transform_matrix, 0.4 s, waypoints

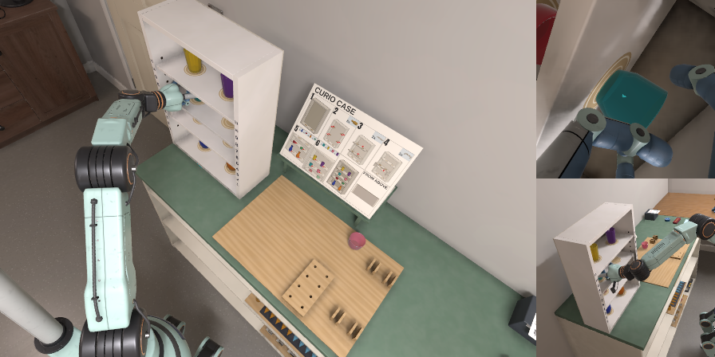R 708 290 308, 89 -25 -37, 36 -9 93, 71, tips 0 28 102, 45 25 147, -44 25 147. Base. Camera 6 -301 1071, 54 21 -82, 45 -89 7
matrix: 0.265 0.364 0.893 0.708 0.964 -0.088 -0.250 0.290 -0.013 0.927 -0.374 0.308; gripper: 0.071; thumb: 0.000 0.028 0.102; index: 0.045 0.025 0.147; middle: -0.044 0.025 0.147
base: 0.000 0.000 0.000

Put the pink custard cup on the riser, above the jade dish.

matrix: 0.264 0.364 0.893 0.694 0.964 -0.087 -0.250 0.294 -0.013 0.927 -0.374 0.309; gripper: 0.070; index: 0.044 0.025 0.146; middle: -0.043 0.025 0.147
